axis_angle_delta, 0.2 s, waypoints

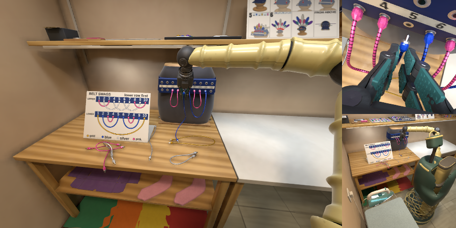R 789 -195 1061, 44 -11 -89, -24 -97 0, 12. Head -9 28. Camera 140 -15 1290, 87 -14 -47, -16 -99 0

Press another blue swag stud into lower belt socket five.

position: -0.1 -0.1 -0.1; gripper: 0.0
